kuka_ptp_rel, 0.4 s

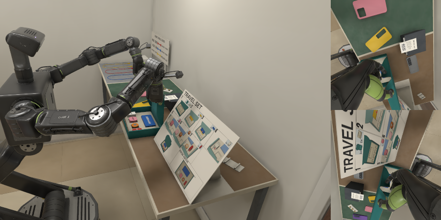R joints 99 30 -66 66 99 -93 154, 608 -107 229, 36 84 -41, -15 -38 -91, 33, tips 15 15 124, 15 83 125, 7 43 74, -10 41 66, -22 39 59. L joints 105 34 -79 69 108 -86 153, 607 123 229, 40 -83 -40, 15 -37 92, 33, tips 15 -15 124, 15 -81 125, 6 -44 74, -10 -40 66, -21 -39 59. Torso joints 305. Base. Camera 309 -1076 680, 28 84 -47, 96 -29 6

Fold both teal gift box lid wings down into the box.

R: PTP_REL {A1 1.18, A2 -0.94, A3 -1.25, A4 0.37, A5 -1.97, A6 -1.33, A7 -1.91}
R: GRIP(28.7)
R: SET_thumb({thumb_x -0.3, thumb_y 4.2, thumb_z 0.0})
R: SET_index({index_x 0.1, index_y -5.2, index_z -0.1})
R: SET_ring({ring_x 0.0, ring_y 0.0, ring_z -1.1})
L: PTP_REL {A1 1.35, A2 -1.27, A3 -1.23, A4 0.28, A5 -2.32, A6 -1.41, A7 -1.13}
L: GRIP(32.2)
L: SET_index({index_x 0.2, index_y 1.0, index_z 0.0})
